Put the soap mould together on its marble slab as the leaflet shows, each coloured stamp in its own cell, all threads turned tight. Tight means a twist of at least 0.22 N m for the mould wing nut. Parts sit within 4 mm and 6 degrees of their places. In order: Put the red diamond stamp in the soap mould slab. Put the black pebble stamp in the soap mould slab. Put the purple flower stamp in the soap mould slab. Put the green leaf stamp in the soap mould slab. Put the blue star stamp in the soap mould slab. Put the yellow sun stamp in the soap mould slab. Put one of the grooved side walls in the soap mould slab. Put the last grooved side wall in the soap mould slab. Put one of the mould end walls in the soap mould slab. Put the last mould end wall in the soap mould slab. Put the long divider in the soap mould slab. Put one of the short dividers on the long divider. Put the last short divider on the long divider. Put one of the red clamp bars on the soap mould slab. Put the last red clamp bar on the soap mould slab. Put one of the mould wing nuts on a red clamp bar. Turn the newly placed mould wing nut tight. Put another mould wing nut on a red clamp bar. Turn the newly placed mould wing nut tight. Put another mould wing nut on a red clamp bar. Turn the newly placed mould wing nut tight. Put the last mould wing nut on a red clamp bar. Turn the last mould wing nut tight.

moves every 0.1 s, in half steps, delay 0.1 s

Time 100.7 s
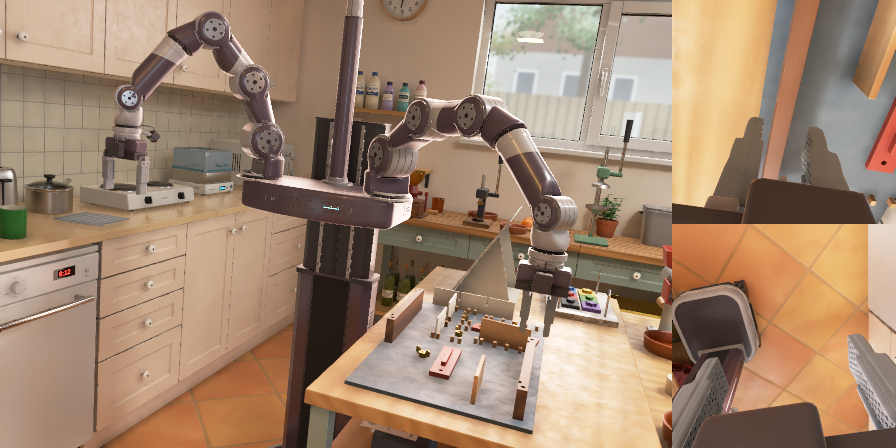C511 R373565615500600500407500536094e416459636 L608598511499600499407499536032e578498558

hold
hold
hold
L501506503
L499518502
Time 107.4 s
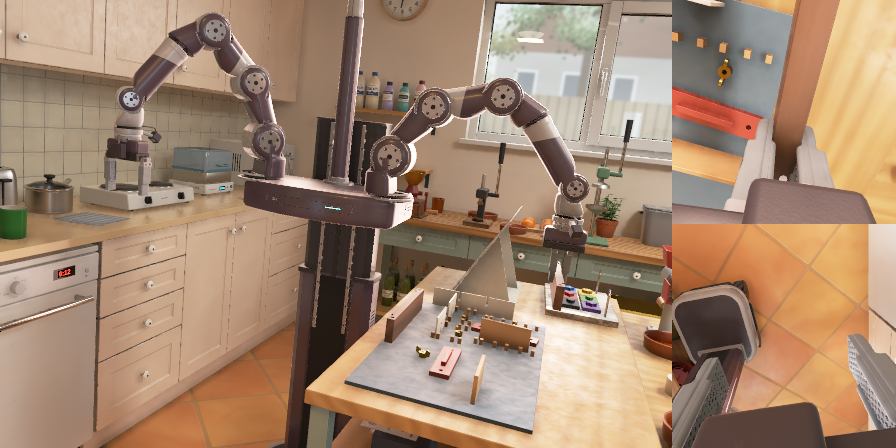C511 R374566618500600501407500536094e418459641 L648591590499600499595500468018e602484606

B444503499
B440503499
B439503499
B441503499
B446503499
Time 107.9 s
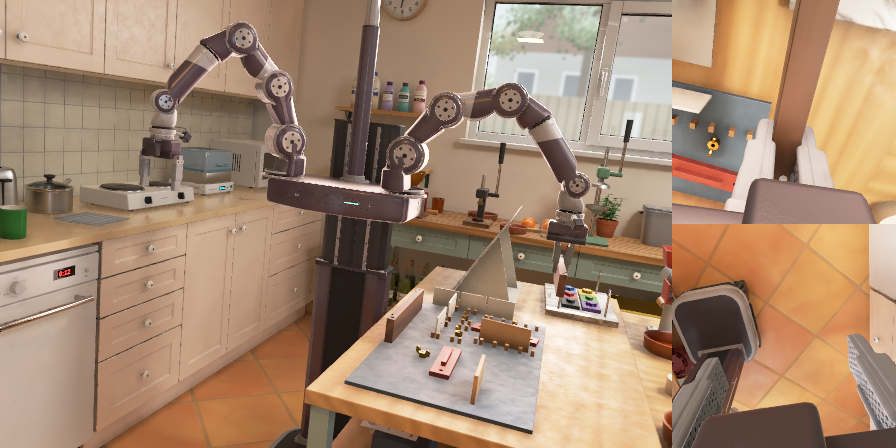C511 R389565651500600500407500537094e433459674 L662591622499600498595500468018e617484639

B454502499
B464502499
B476501500
B489500500
hold
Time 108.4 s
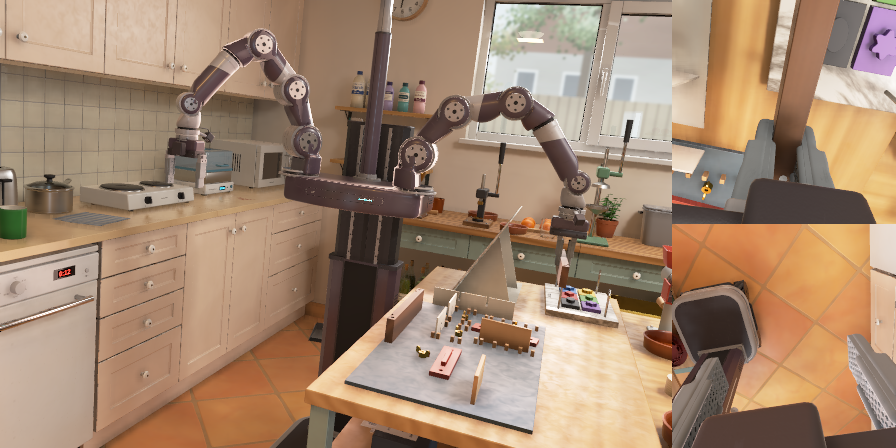C511 R397565670499600500407499537094e440459690 L671591641499600498595500467018e624484654

hold
B499500500
L502496505500500500500 B497501500
B496501500
B495500500
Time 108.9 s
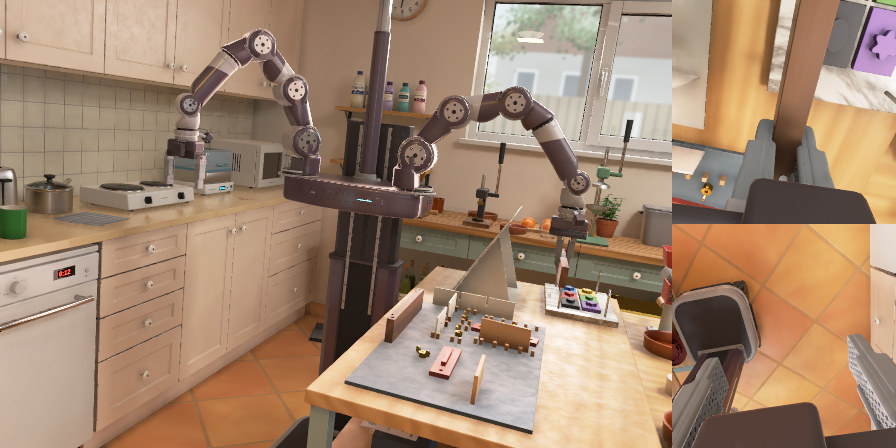C511 R397565669500600501407500537094e440459691 L670591640499600499595500467018e624484655

L497498501 B494500500
B493500500
B493500500
B493501500
B492501500
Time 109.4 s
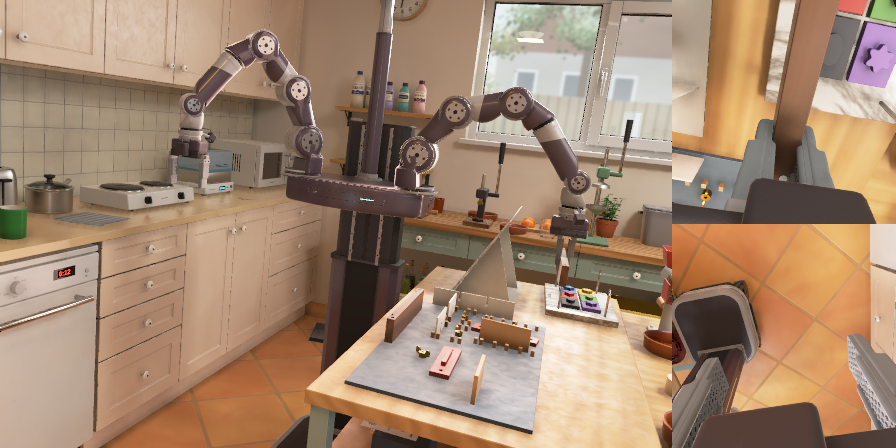C511 R398565673500600501407500537094e442459694 L672591643499600499594500467018e626484658

B491500499
B490500499
B490501500
B490501500
B490500500
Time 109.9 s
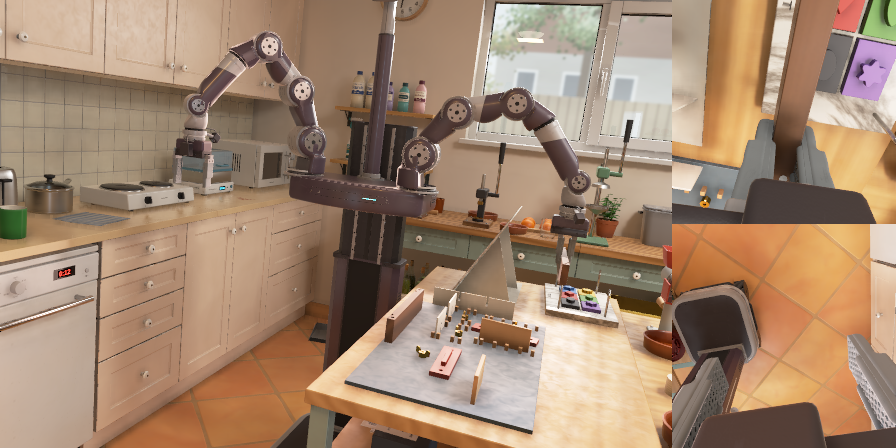C511 R401565678500600500407500537094e444459699 L674591648499600499594500467018e628484663

B489500500
B489501500
B489501500
B490500500
B490500500
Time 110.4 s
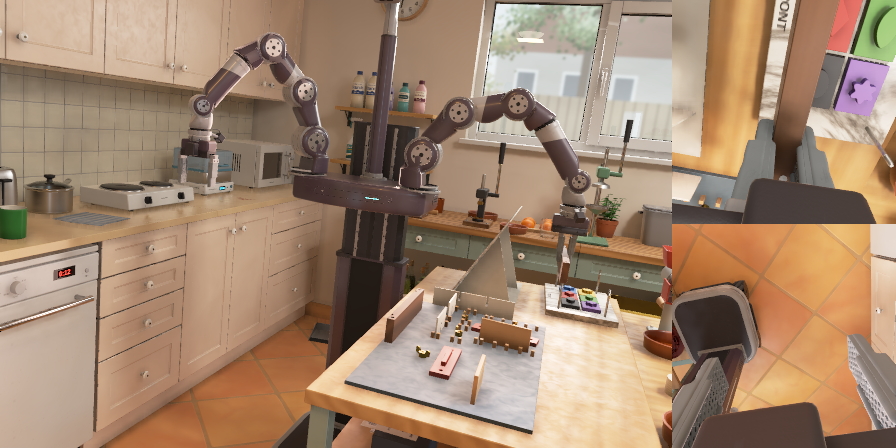C511 R403565684500600501407500537094e447459705 L677591654499600499594500467018e631484669

B490501499
B490501499
B491500500
B491500500
B491501500
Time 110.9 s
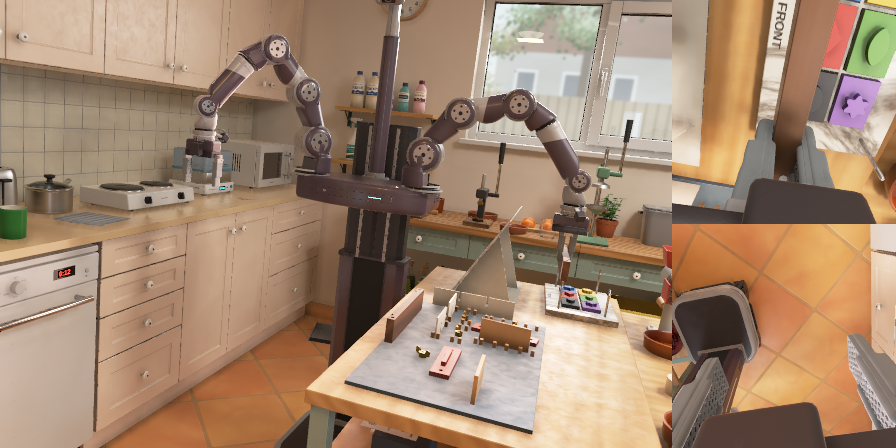C511 R405565689500600501407499537094e449459710 L679591658499600499594500467018e633484673

B492501500
B493501500
B493501500
B494501500
B495501499
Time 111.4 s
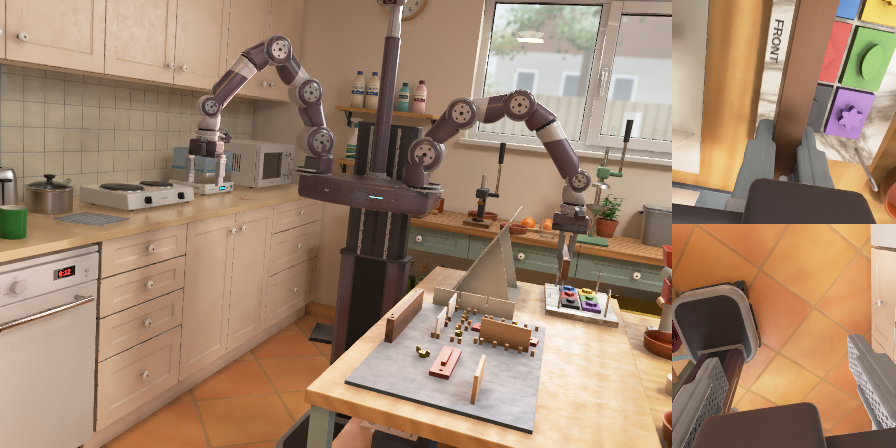C511 R407565692500600501407500537094e451459713 L680591662499600499594500467018e634484677

B496501499
B497501499
B498501500
hold
hold
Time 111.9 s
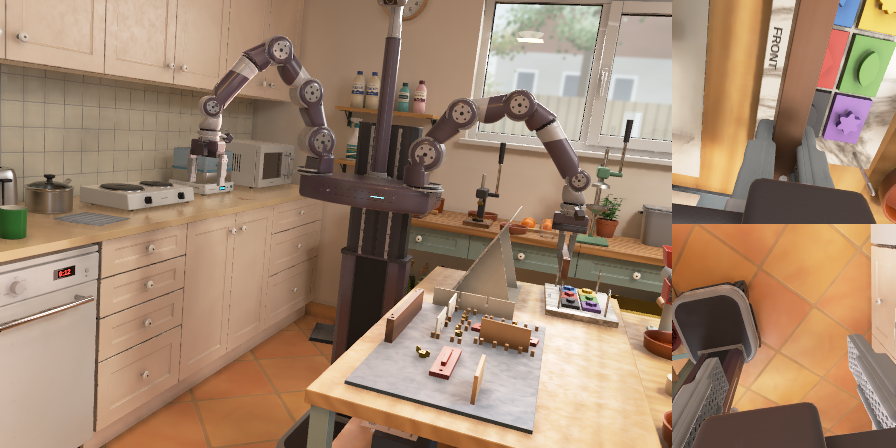C511 R407565694500600501407500537094e451459714 L681591663499600499594500467018e635484678

hold
hold
hold
hold
hold
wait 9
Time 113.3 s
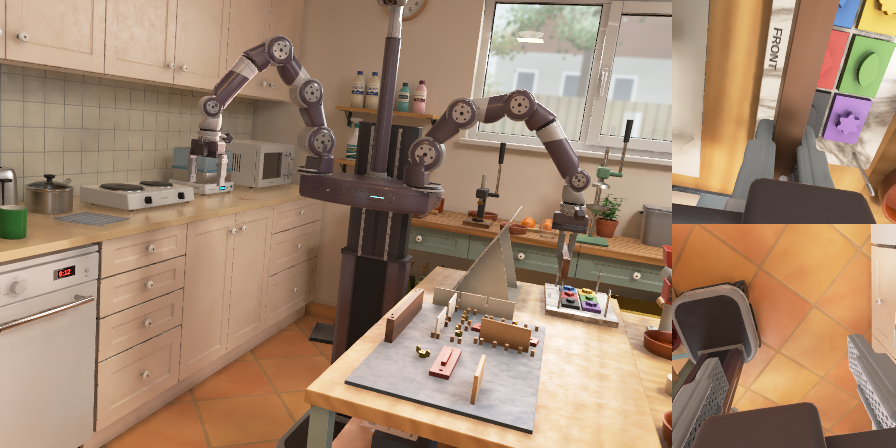C511 R407565694500600501407500537094e451459714 L681591663499600499594500467018e635484678

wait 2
L506500510
L510502519
L515504531
L519504540501500498500
L517502536
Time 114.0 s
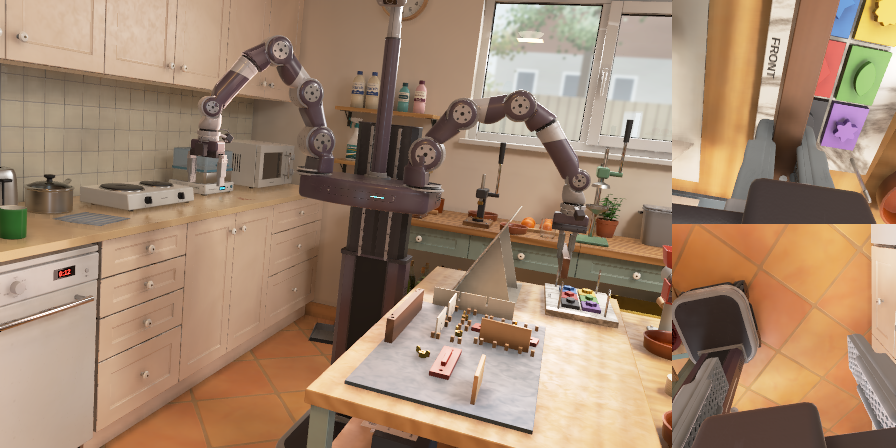C511 R407565694500600501407500537094e451459714 L683592668499600499594500467018e637484681

L512502525
L508502511502498501500
hold
hold
hold
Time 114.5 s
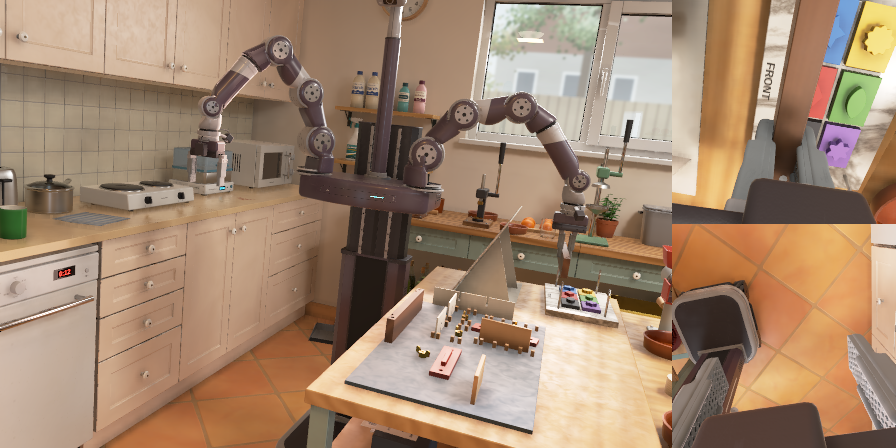C511 R407565694500600501407500537094e451459714 L685592673500600500595500468018e637485683

hold
hold
L505500503
hold
hold
hold
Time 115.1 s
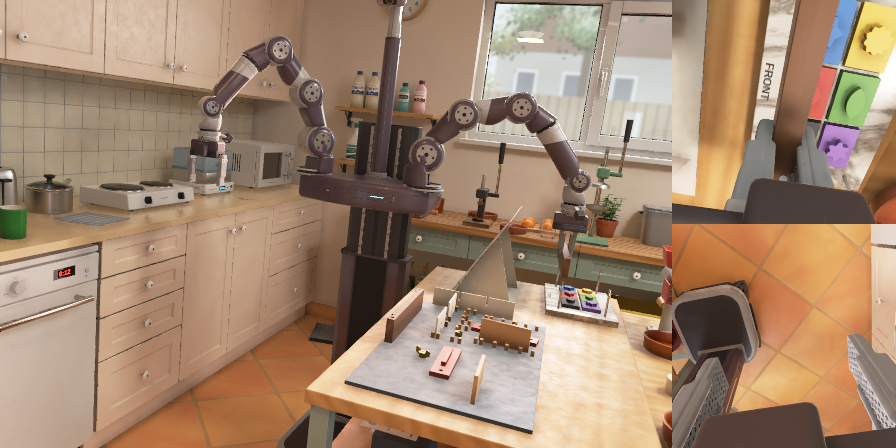C511 R407565694500600501407500537094e451459714 L685592673500600500595500468018e638485683

L502502501
L502506501
L502508501
L502510501498502499500
L502510501
L504508502
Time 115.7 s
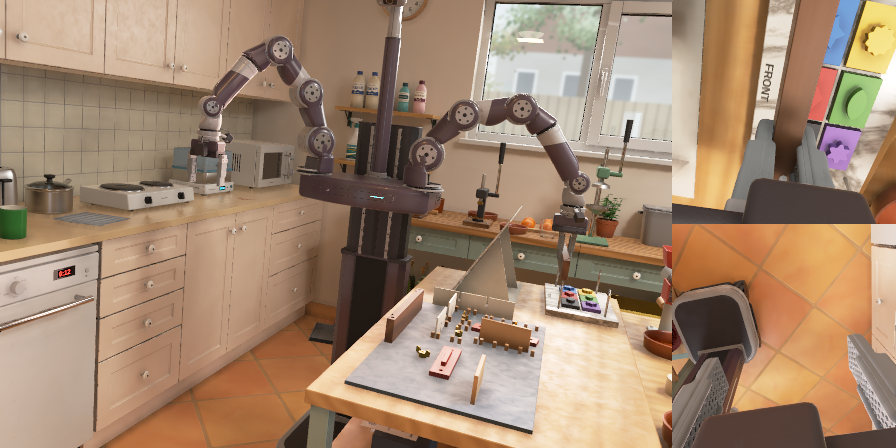C511 R407565694500600501407500537094e451459714 L685594673500600499594499467018e638486683

L504508502
L502508501
L502508501
L502508501500500500500
L504506502
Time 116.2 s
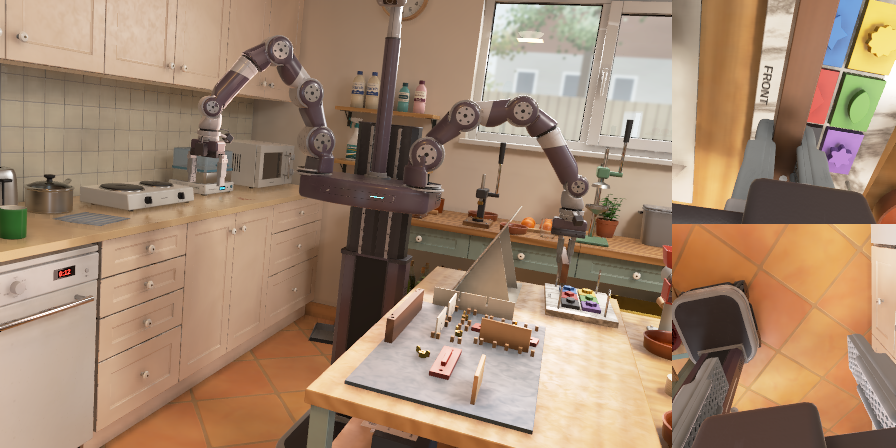C511 R407565694500600501407500537094e451459714 L685597673500600499594499467018e639488683

hold
hold
hold
L502508501
L502518501
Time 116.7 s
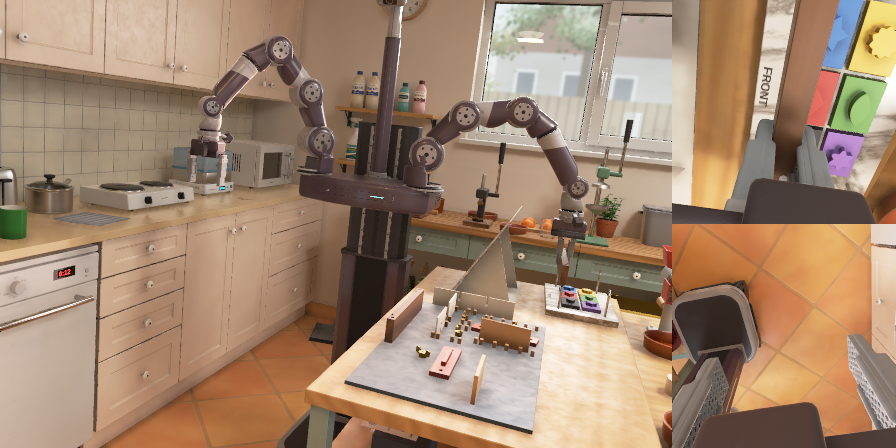C511 R407565694500600501407500537094e451459714 L685598673500600499594499467018e639489683

L502532501
L502542501
L502548501
L502546501500498500500
L502540501
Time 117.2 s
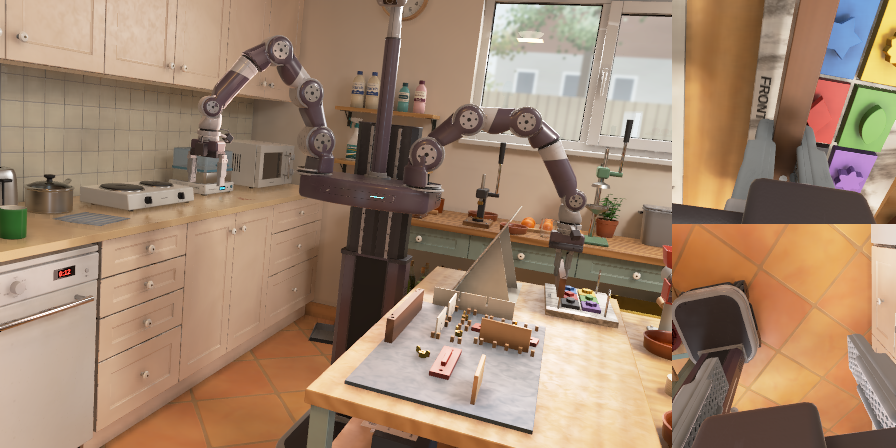C511 R407565694500600501407500537094e451459714 L685609673500600499595500468018e643497682

L502530501
L500522500
L502516501500500500500
L502512501
L502506501
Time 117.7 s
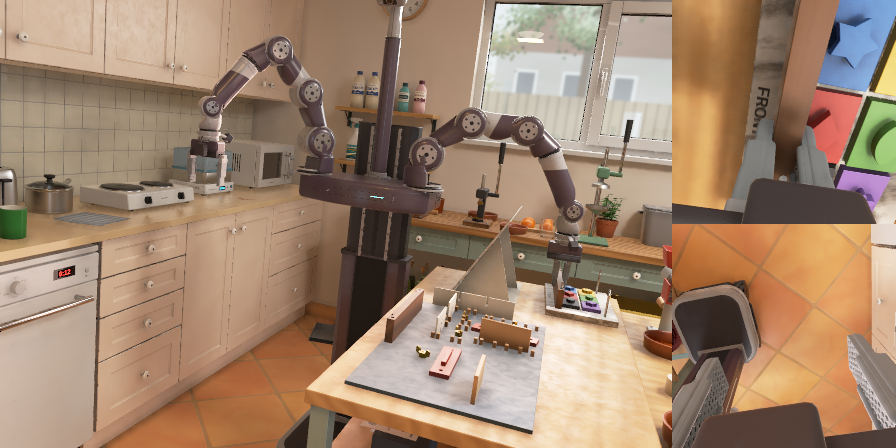C511 R407565694500600501407500537094e451459714 L684615673500600500595500468018e645502681

L502502501
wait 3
L499500502
L498500504
L495502504
L493500505
